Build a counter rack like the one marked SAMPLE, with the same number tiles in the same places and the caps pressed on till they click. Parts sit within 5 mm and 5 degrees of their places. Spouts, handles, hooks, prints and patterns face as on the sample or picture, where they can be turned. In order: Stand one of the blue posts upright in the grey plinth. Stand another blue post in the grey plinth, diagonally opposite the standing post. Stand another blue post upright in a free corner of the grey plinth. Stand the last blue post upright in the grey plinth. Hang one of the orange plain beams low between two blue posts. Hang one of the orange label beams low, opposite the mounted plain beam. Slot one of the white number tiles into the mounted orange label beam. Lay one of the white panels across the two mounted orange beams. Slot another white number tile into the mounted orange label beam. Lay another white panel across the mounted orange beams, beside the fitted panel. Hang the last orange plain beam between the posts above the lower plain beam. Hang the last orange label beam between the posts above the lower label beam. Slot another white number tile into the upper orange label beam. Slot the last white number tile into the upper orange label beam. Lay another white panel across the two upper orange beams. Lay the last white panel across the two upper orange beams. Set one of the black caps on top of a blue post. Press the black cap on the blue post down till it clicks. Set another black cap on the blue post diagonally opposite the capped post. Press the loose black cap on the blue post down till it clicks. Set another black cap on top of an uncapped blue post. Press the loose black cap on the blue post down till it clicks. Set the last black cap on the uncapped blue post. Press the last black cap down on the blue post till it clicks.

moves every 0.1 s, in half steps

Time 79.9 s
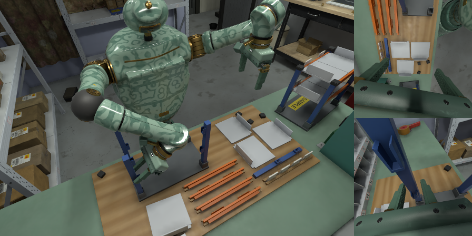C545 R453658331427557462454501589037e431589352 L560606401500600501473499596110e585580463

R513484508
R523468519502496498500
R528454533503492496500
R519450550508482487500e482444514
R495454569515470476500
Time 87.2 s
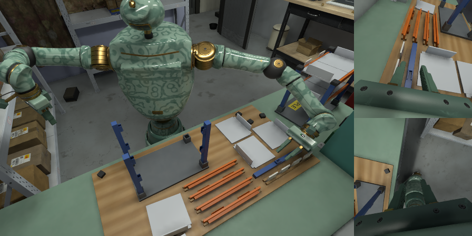C545 R366633379500600499418500557037e328594439 L603684368431563463452499588035e599618439

L498500500e501492492
Le501488490
hold
hold
Le501492492
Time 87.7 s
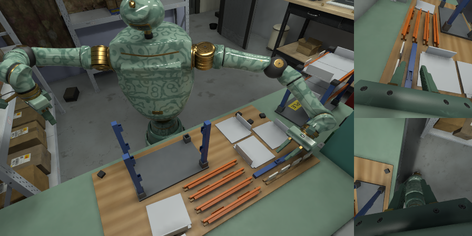C545 R366633379500600499418500557037e328594439 L603684368431563463452499588035e599616438

hold
hold
hold
hold
L500510500
L500524500
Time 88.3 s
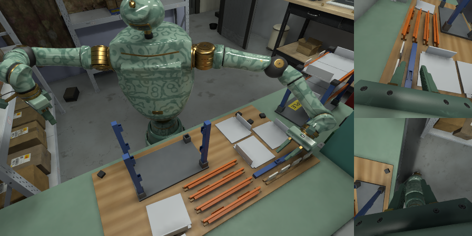C545 R366633379500600499418500557037e328594439 L603685368431563463452499588035e599615436

L498540502
L498548502500502500500
L500540500
L500526500
L500512500
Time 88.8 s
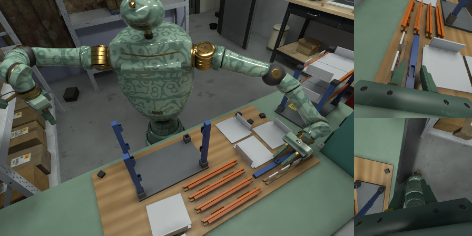C545 R366633379500600499418500557037e328594439 L603695368431563464453499588035e596621430

hold
hold
L500498502500500500465
hold
hold
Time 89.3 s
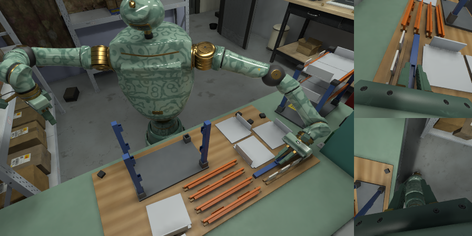C545 R366633379500600499418500557037e328594439 L603695369431563464453499588016e596621430

hold
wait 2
L500492500
L498480500
L492460503501500496500
L485444506503500494500
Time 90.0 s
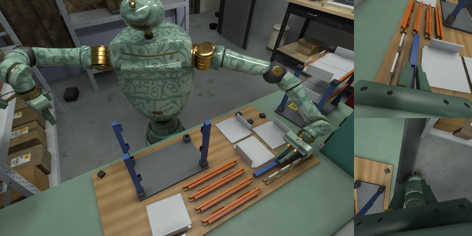C545 R366633379500600499418500557037e328594439 L602691369432564465453499588014e598618434

L473432512506500487500
L463430513510500483500
L455426514512502480500
L449424515513502478500
L444416517515502474500
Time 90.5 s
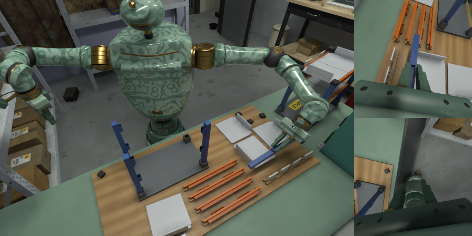C545 R366633379500600499418500557037e328594439 L592673371444577470453500588014e601612454

L442408520516500472500
L436400522518500469500
L432400523520502467500
L428408523520502467500
L420422524520502469500
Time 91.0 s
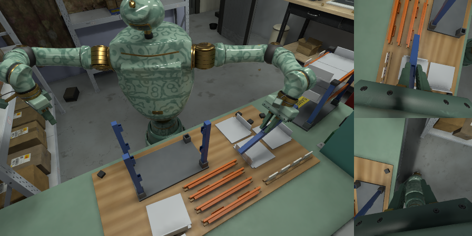C545 R366633379500600499418500557037e328594439 L576647376470594482453501588014e601609457

L405448529520502469500
L389476533520502469500
L379492534520502467500
Re500502500 L380498536520502467500e473468383
L378500536522502469500
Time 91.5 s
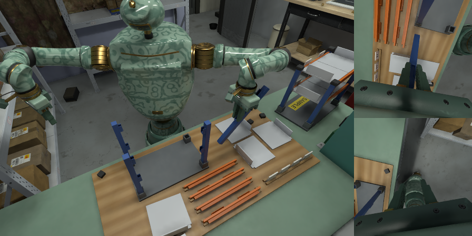C545 R366633379500600499418500557037e328594439 L548640384500600497454502589014e598604434

L378500538522500469500
L376500538522500467500
L378498538520502467500
L376498538522502467500e355460364
L378500540522502467500e340460386
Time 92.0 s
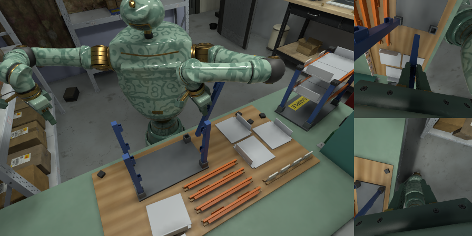C545 R366633379499600499418500557037e328594439 L516640393530595513455502589014e571593396

L392510536520500467500e344476413
L411528532520500467500e357492438
L446554521519500473500e392516460
L477572513514500480500e436536474
L495560507509500489500
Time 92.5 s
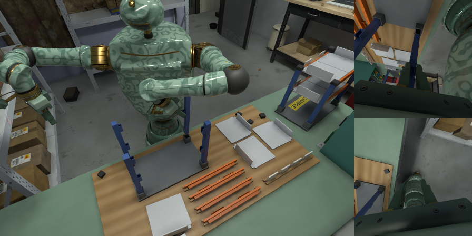C545 R365633379500600499418500557037e328594439 L497648399552582525455501589014e540593381

L501536504
L499516504
hold
hold
hold
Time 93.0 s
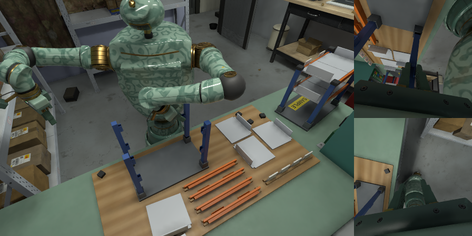C545 R366633379500600499418500557037e328594439 L497655400554580527455501589014e538596380

L500504502502498498500
L500508502
L500516500
L500524500
L502532502
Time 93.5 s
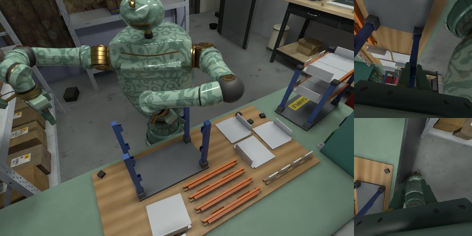C545 R366633379500600499418500557037e328594439 L497660400555579528454500589014e537599379

L502538502
L500536502
L500528500
L500516500
hold
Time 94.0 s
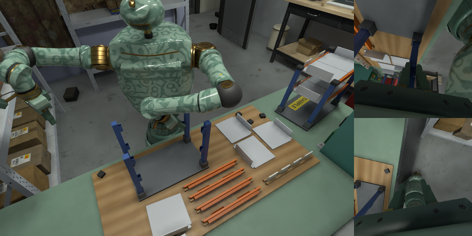C545 R366633379500600499418500557037e328594439 L497667400555579528454500589014e537604379

hold
hold
L500502502500502502517
hold
hold
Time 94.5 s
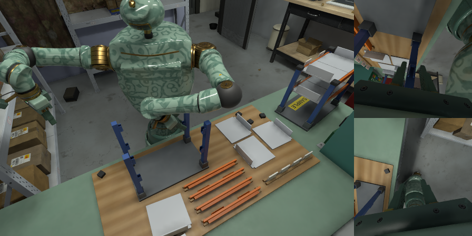C545 R366633379500600499418500557037e328594439 L497667400555579528455500589031e537604379

hold
L498492498
L489480495
L480464486500496500500
L475452475498492500500
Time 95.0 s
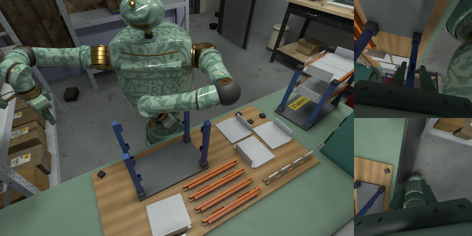C545 R366633379500600499418500557037e328594439 L494662398554579529453500588031e535601379

L481456460497480504508
L494474440493464509500
L506490425491450511500e547510508
L511500418489444511500e549522508
L511502416487440510500
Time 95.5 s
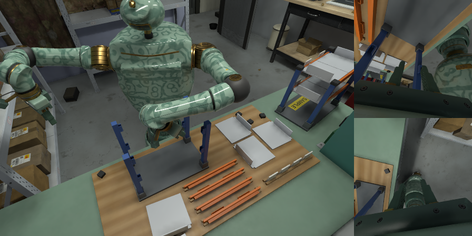C545 R366633379500600499418500557037e328594439 L493657382536585539426500568039e542599380

L511502414485440508500
L513502412483442508500
L513502412483442506500
L514504409482442504500
L514504407480442503500
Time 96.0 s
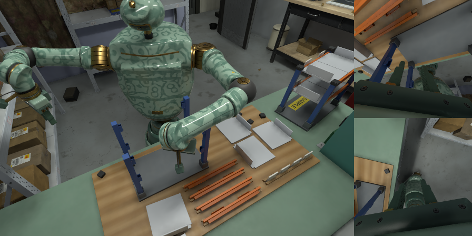C545 R366633379500600499418500557037e328594439 L497658355506592538401501514039e549604382

L514504407480442501500
L514502407480440499500
L516502405479440497500
L518502405481440494500
L518504407483442492500
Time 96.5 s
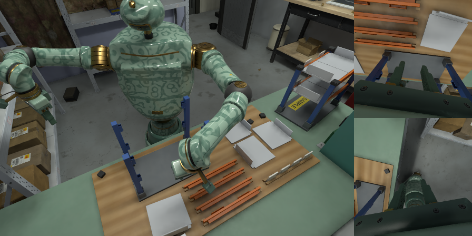C545 R366633379500600499418500557037e328594439 L501658333493597522406501465039e546607381

L518504409483442490500
L527510426482442488500
L538520455484440486500
L553532485484440486500e550532514
L564542512486440486500e578542524
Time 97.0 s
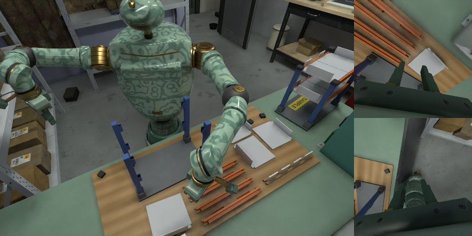C545 R366633379500600499418500557037e328594439 L511664318497600503442500418039e544610380

L572546529490442483500
L573548535492442483500
L571548535494442483500
L571548537496442482500
L572548539498440482500
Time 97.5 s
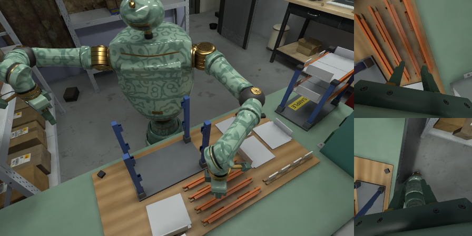C545 R366633379500600499418500557037e328594439 L531677327512599498492499400039e562619388

L572548539502440482500
L570548539504442481500
L570546539504444483500e520510516
L561540534504450485500
L544528527505462489500
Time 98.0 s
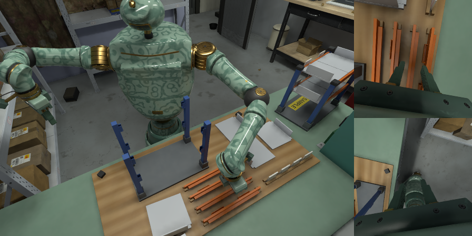C545 R366633379500600499418500557037e328594439 L548688336525596509541498409039e569623394

L524518517503478494500
L511506507
hold
hold
hold
L496510499
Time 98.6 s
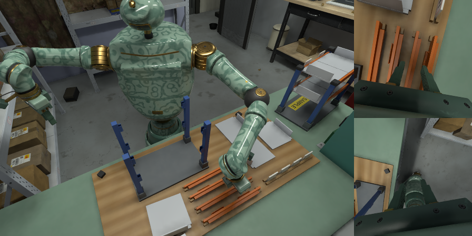C545 R366633379500600499418500557037e328594439 L551690338526596512547498412039e569624394

L496522499
L498536498
L500544500
L498536500
L500524500
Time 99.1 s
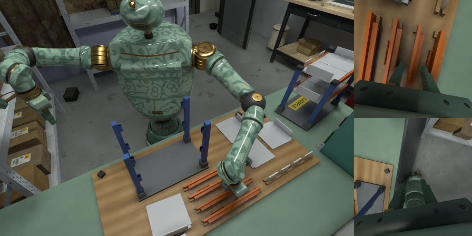C545 R366633379500600499418500557037e328594439 L550698337526596512546499411039e567629394

hold
L500502502
hold
L500500502500500500461
hold
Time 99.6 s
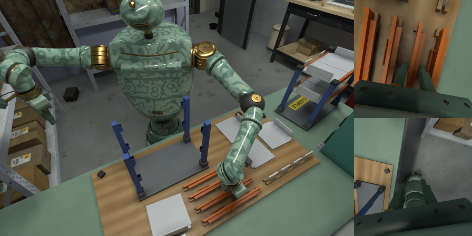C545 R366633379500600499418500557037e328594439 L550700337526596512546499411028e567630394

hold
L500498500
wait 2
L500490500
L500480500
L498462500500504500500
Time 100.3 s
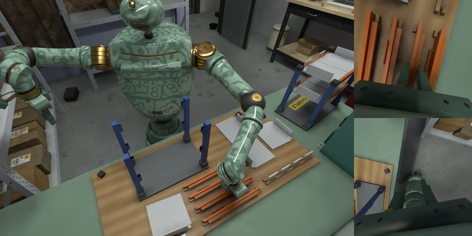C545 R366633379500600499418500557037e328594439 L550698337526596512546499411018e567629394

L492448497500510500500
L478444487500526500500
L465452480500542500500
L454460474500554500500
L452464470500560500500
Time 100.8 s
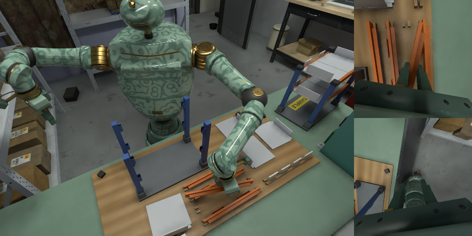C545 R366633379500600499418500557037e328594439 L543686333529596504519499402018e566621391

L450464470500562500500
L448464470500562500500
L448464470500562502500
L448464470500560502500
L448464470500562500500
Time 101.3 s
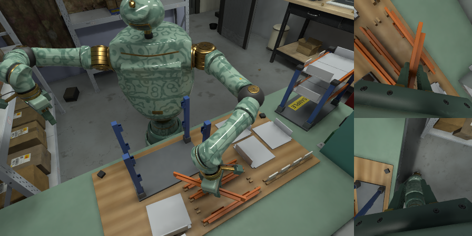C545 R366633379500600499418500557037e328594439 L528676324526596487457500410018e560615387

L448464470500562500500
L446466471500562500500
L446464471500562502500
L446464471500562502500
L446464473498560500500
